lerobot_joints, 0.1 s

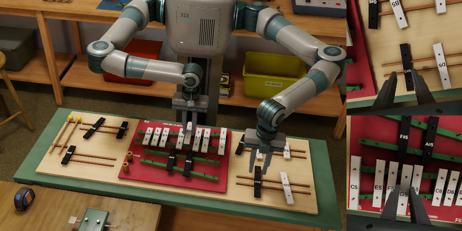R joints 89 13 -92 103 -92 88 -90, 533 32 909, 0 0 -100, 0 -100 0, 21. L joints 92 42 -98 84 93 -83 -138, 684 300 904, -1 -1 -100, 0 100 -1, 35. Torso joints 682. Base. Camera 1650 160 1909, -76 -13 -64, -18 98 1
{"right_j1.pos": 88.6, "right_j2.pos": 13.2, "right_j3.pos": -92.5, "right_j4.pos": 103.0, "right_j5.pos": -92.3, "right_j6.pos": 87.6, "right_j7.pos": -90.1, "right_grip.pos": 17, "left_j1.pos": 92.2, "left_j2.pos": 41.8, "left_j3.pos": -98.5, "left_j4.pos": 84.3, "left_j5.pos": 92.8, "left_j6.pos": -82.9, "left_j7.pos": -138.0, "left_grip.pos": 28, "t1.pos": 682.0, "forward.pos": 0.0, "left.pos": 0.0, "turn_left.pos": 0.0}

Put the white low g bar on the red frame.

{"right_j1.pos": 88.2, "right_j2.pos": 12.9, "right_j3.pos": -92.6, "right_j4.pos": 102.9, "right_j5.pos": -92.6, "right_j6.pos": 87.3, "right_j7.pos": -89.9, "right_grip.pos": 0, "left_j1.pos": 91.6, "left_j2.pos": 42.3, "left_j3.pos": -98.5, "left_j4.pos": 84.0, "left_j5.pos": 92.3, "left_j6.pos": -82.6, "left_j7.pos": -138.8, "left_grip.pos": 28, "t1.pos": 682.0, "forward.pos": -0.1, "left.pos": 0.2, "turn_left.pos": 0.0}
